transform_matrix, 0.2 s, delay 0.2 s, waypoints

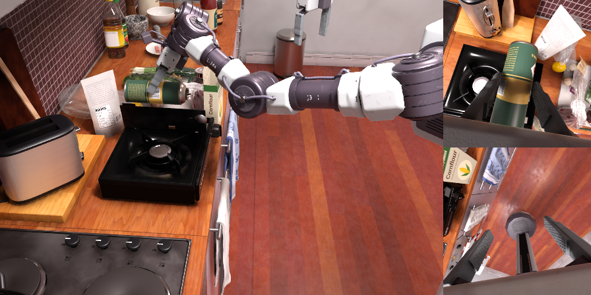R 555 -72 1213, 0 0 -100, 0 -100 0, 104. L 743 373 1121, 36 37 -86, 69 -73 -2, 59. Camera -226 951 1702, 62 -53 -58, -65 -76 0
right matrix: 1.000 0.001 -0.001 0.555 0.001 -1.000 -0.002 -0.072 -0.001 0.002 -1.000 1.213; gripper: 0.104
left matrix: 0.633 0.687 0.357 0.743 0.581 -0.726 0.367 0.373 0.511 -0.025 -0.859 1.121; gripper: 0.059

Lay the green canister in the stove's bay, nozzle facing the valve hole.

right matrix: 1.000 0.001 -0.001 0.555 0.001 -1.000 0.000 -0.072 -0.001 0.000 -1.000 1.213
left matrix: 0.630 0.687 0.362 0.789 0.580 -0.726 0.370 0.325 0.517 -0.023 -0.856 1.111; gripper: 0.040
